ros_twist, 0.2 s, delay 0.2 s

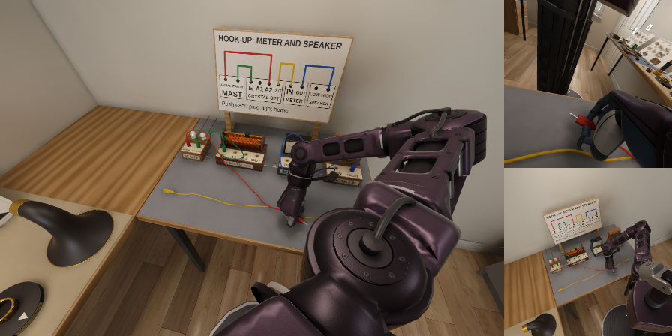R 195 -341 26, -25 -8 -96, -10 99 -5, 2, tips 15 28 89, 15 49 91, 5 37 53, -8 34 48, -18 34 43. Base. Head -46 49. Camera 104 -59 562, 46 -47 -75, -72 -70 0

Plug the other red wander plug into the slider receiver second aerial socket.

twist: {linear: {x: 0.057, y: -0.010, z: 0.146}, angular: {x: -0.32, y: -0.54, z: -0.27}}
gripper: {position: 0.000}
thumb: {thumb_x: 0.000, thumb_y: 0.000, thumb_z: 0.000}
index: {index_x: 0.000, index_y: 0.000, index_z: 0.000}
middle: {middle_x: 0.000, middle_y: 0.000, middle_z: 0.000}
ring: {ring_x: 0.000, ring_y: 0.000, ring_z: 0.000}
little: {little_x: 0.000, little_y: 0.000, little_z: 0.000}
cmd_vel: {linear: {x: 0.000, y: 0.000}, angular: {z: 0.00}}
head: {pan: 0.00, tilt: 0.00}
